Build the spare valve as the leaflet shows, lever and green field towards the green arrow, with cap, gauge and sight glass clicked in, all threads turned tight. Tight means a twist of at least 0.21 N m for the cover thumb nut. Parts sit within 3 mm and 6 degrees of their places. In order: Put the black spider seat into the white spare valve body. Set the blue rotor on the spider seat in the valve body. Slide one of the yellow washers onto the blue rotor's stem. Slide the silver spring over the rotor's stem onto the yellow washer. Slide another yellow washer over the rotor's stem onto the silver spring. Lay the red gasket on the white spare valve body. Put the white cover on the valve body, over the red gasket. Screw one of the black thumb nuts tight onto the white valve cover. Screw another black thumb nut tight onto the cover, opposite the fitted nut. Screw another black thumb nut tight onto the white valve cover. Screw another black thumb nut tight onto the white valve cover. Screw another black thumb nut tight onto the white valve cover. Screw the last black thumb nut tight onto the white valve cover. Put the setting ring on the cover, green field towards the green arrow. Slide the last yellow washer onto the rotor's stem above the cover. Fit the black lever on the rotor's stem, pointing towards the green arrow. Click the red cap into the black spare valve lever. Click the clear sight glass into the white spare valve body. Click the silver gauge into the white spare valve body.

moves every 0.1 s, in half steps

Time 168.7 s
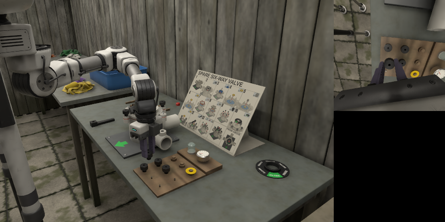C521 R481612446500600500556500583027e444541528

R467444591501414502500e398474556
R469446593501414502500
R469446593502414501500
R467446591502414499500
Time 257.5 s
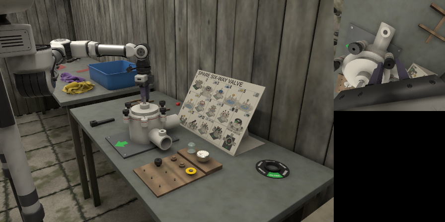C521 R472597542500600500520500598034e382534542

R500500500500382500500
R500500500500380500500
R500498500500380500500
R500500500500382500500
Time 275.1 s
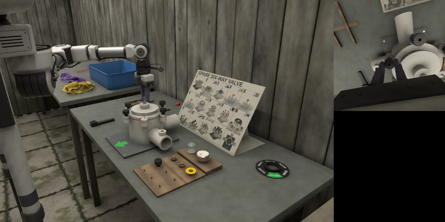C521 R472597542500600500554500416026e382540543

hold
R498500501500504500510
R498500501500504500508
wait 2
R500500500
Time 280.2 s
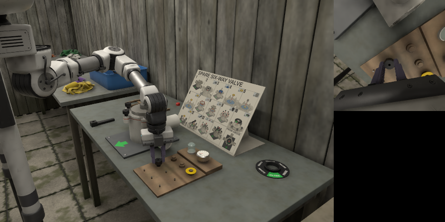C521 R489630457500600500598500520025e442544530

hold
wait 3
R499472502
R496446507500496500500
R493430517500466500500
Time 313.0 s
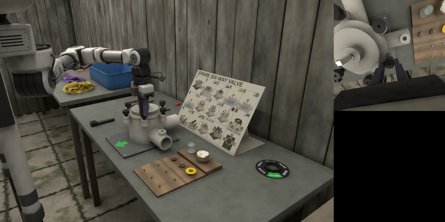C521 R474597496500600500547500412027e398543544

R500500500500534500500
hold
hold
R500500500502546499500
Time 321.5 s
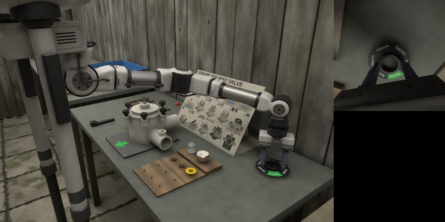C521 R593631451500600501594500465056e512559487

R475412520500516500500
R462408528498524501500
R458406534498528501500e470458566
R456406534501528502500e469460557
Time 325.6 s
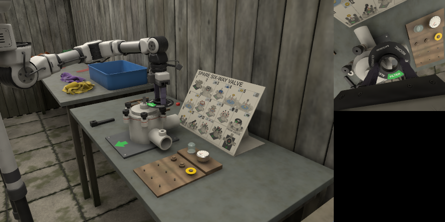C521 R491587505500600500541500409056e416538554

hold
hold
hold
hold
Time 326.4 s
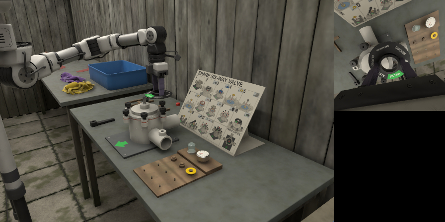C521 R490578506500600500541500409056e415533554

R442438543e435442528
R424474554e418466539
R428514553
R445542540
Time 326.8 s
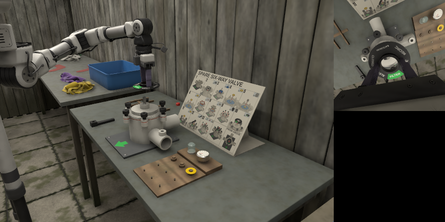C521 R477570516501600500541500409056e400526561

R469562522
R488568510
R498572501
R502566499
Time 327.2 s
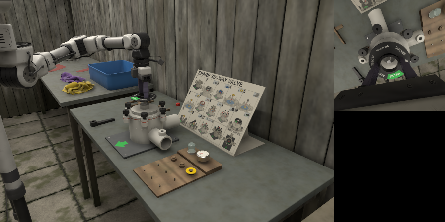C521 R473586519500600500541500409056e396533565

R502542499
R500516500
hold
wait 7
R501500498
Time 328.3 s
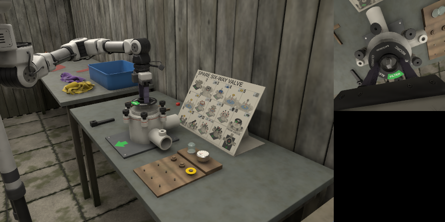C521 R473589519500600500541500409056e396536565

hold
hold
hold
R501500502
R502504501502500499500
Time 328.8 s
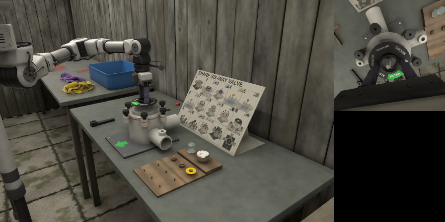C521 R473589518500600500541500409056e396536565

R502510501
R500516500
R500520500
R500522500
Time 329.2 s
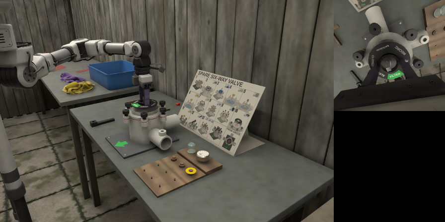C521 R473592519500600500541500409056e396537565

R500524500
R500522500
R500514500
hold
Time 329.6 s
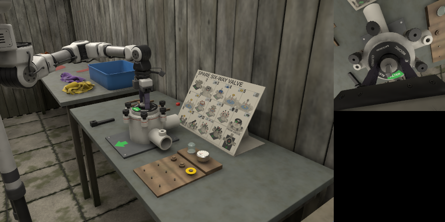C521 R473596519500600500541500409056e396539565

hold
R500500500500500500514
hold
hold
hold
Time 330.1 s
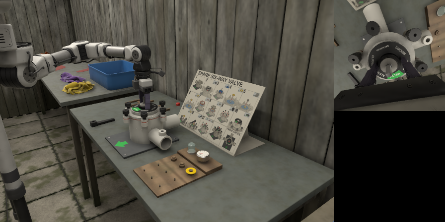C521 R473597519500600500541500409070e396539565

hold
hold
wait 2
R500472500
R500444500
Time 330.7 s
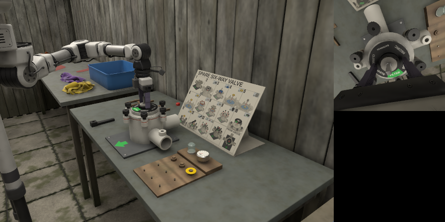C521 R473595519500600500541500409070e396538565

R500426500
R501428496500500500482
R511432482
R521438465
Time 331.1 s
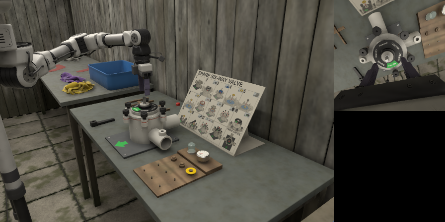C521 R475579516501600500541500409056e397531564

R538460438
R549488419
R555520410
R552540415
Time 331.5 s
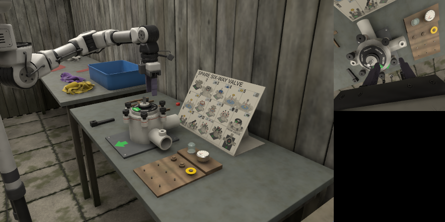C521 R483576503500600500541500409052e411527556

R549554419
R549560419500500500500
R549562419
R549560420
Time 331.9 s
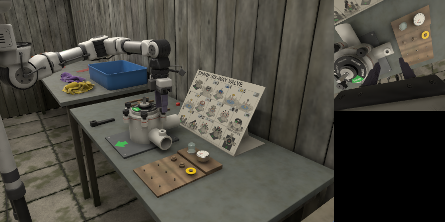C521 R494590484499600501541501409052e426532545

R547558421
R549558420
R549560420
R549560420
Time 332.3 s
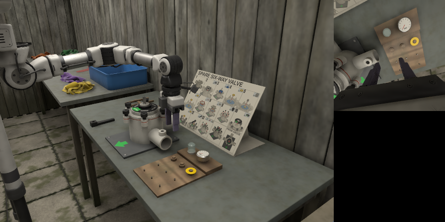C521 R504602468499600501541501409052e438539531

R547560419
R547560419
R549560420
R548560425
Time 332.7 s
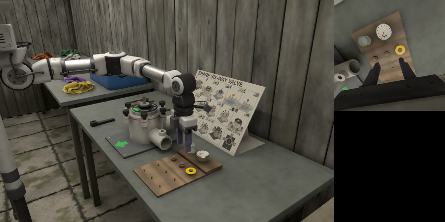C521 R513613453499600501541501409052e447546514

R536564439
R525564459
R513542481
R505516494
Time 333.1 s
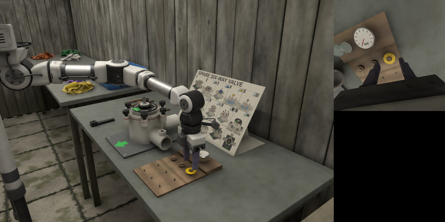C521 R518625444500600501541501409052e451553501

hold
R500498500498500501500
hold
hold
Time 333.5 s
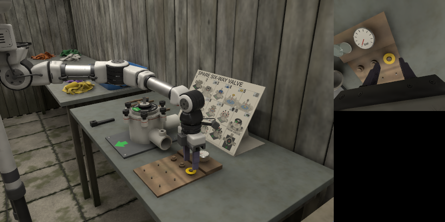C521 R518625444499600500541500409052e451553502

hold
R500524500
R502546499499500498500
R502546499
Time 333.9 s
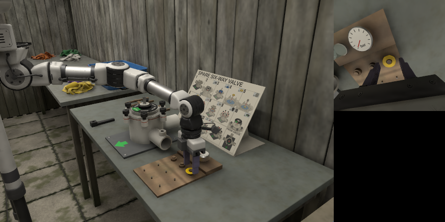C521 R519630444500600500541500409052e451555501

R500524500
R500506500
hold
R500500500500500500474
hold
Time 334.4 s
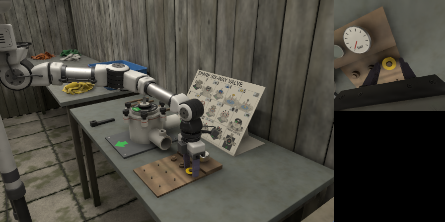C521 R519632444500600500541500409052e451557501

R500500500
hold
hold
hold
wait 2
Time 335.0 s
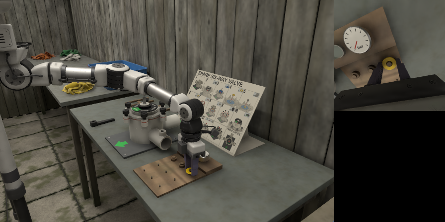C521 R519632444500600500541500409036e451557501

R497470503
R495440510
R485420532
R471424557
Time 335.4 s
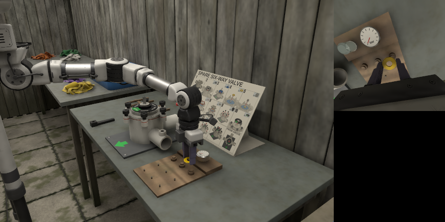C521 R516620448501600500541500409036e450551506

R462428576
R456432584
R455434587
R455436587e454470583
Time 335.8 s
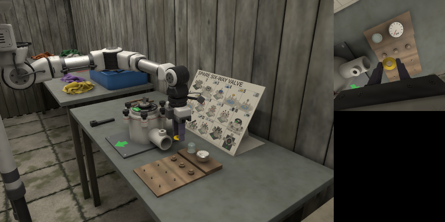C521 R508606465501600500541499409036e443543524

R456434589
R454436589502500501500
R454434589
R455434587
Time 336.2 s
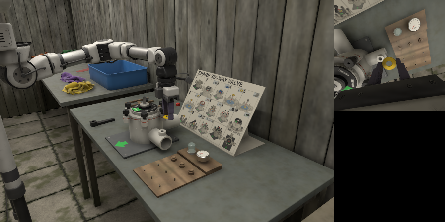C521 R499593483501600501541500409036e431536540

R456436589
R454440589
R452444592
R453448594
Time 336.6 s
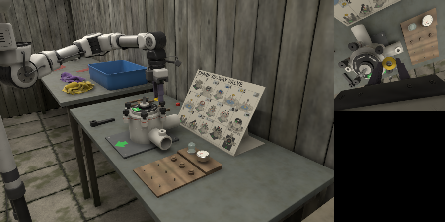C521 R490582499501600500541500409036e417530552

R452454596
R452466592
R463504572
R476538547
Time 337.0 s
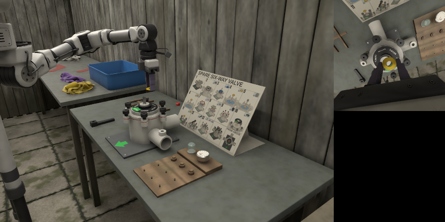C521 R480577518501600500541500409036e403528561

R490544522
R498526507
hold
hold
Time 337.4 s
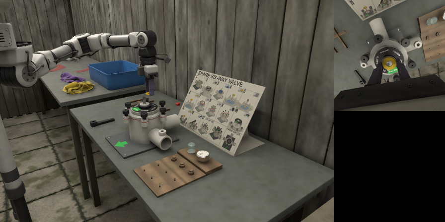C521 R480582520500600501541500409036e401531562

R500500500
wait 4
R479504498
R461506495
R461504497498500501500
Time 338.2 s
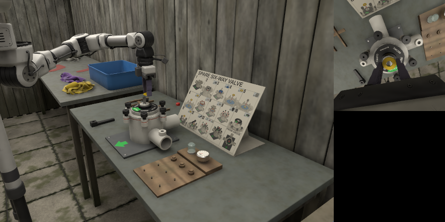C521 R476583519501600501541500409036e398531564

R479502498
R491506498
R498510499501498502500
R500514500500484500500
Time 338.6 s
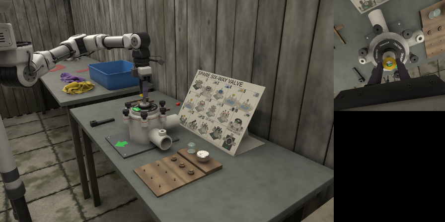C521 R473584519500600500541500409036e396532565

R500518500500470500500
R500528500500462500500
R500534500500462500500
R500534500500462500500
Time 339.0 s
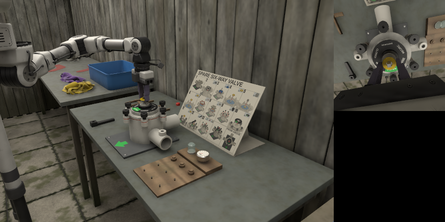C521 R473588519500600500559500419036e396533565

R500526500500464500500
R500514500500476500500
R500504500500490500500
hold
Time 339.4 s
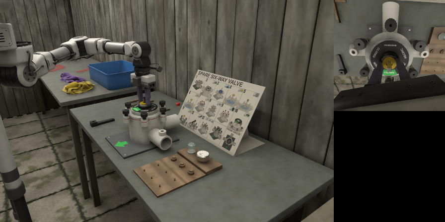C521 R473593519500600500574500433036e396534565

hold
R500500500500500500510
hold
hold
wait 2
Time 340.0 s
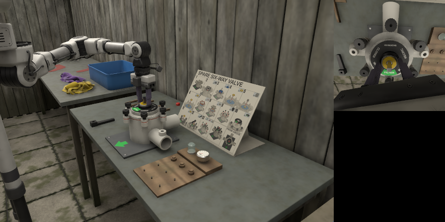C521 R473593519500600500574500433046e396534565

hold
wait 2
R500470500
R500440500
R498422501
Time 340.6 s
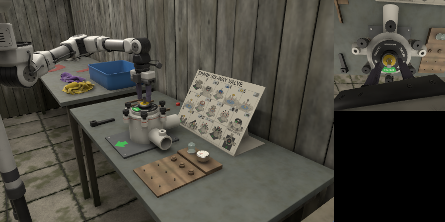C521 R473587519500600500574500433046e396531565

R489428503500502500506
R462438520500504500500
R434456537500508500500
R412486547500510500500
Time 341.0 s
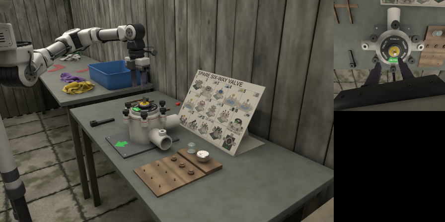C521 R466574522500600500573500431052e388525566

R403514552500510500500
R403534552501510502500
R405542552501510502500
R408550549501510502500
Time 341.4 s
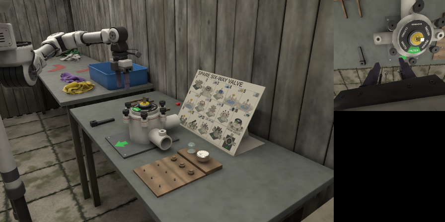C521 R447579533500600500567500426052e365530571

R411558550500508500500
R414566547500508500500
R417570544500508500500
R421572543501510502500
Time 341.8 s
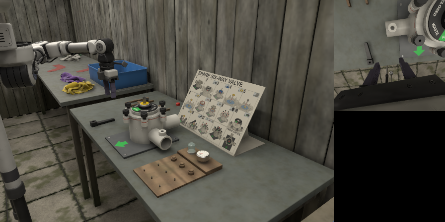C521 R429592542501600500563500422052e343540570

R421572543501508502500
R421572543500508500500
R421574543500508500500
R421574545500508500500e411540454
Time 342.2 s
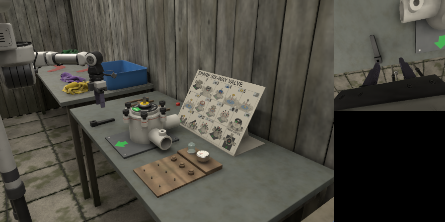C521 R415605550501600500558500419052e323548563

R425574541501508502500e419538453
R442576530500506500500e442534461
R464570519502504499500e469530474
R484546509
